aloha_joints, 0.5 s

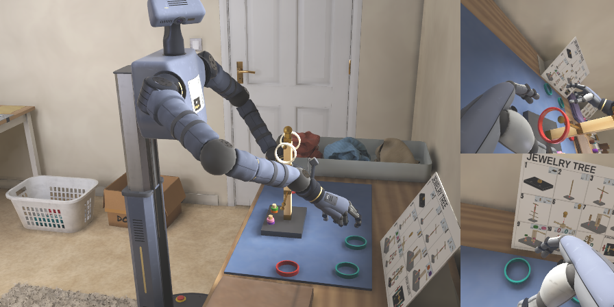R joints 67 41 -101 87 23 -33 108, 625 -147 117, 14 43 -89, 98 -21 5, 84, tips 15 -3 124, 24 96 125, 6 97 126, -10 40 66, -22 40 59. L joints 23 57 -76 85 28 38 120, 431 176 111, 0 -100 0, -97 0 26, 86, tips 15 4 124, 24 -97 126, 6 -98 125, -10 -40 66, -21 -39 59. Torso joints 820. Base. Camera 655 -1616 892, -24 91 -35, 97 24 -4
[0.401, 1.003, -1.327, 1.488, 0.483, 0.659, 2.088, 0.90, 0.015, 0.004, 0.124, 0.024, -0.097, 0.126, 0.006, -0.098, 0.125, -0.010, -0.040, 0.066, -0.021, -0.039, 0.059, 1.173, 0.719, -1.761, 1.527, 0.399, -0.579, 1.884, 0.88, 0.015, -0.003, 0.124, 0.024, 0.096, 0.125, 0.006, 0.097, 0.126, -0.010, 0.040, 0.066, -0.022, 0.040, 0.059, 0.820, 0.000, 0.000, 0.000]

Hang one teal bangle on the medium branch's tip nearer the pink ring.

[0.403, 1.005, -1.325, 1.496, 0.484, 0.653, 2.088, 0.90, 0.015, 0.004, 0.124, 0.024, -0.098, 0.126, 0.006, -0.098, 0.125, -0.010, -0.040, 0.065, -0.021, -0.039, 0.059, 1.214, 0.376, -1.849, 1.143, 0.624, -0.737, 1.760, 0.88, 0.015, -0.003, 0.124, 0.024, 0.097, 0.125, 0.006, 0.096, 0.126, -0.010, 0.040, 0.065, -0.021, 0.040, 0.059, 0.818, 0.000, 0.000, 0.000]
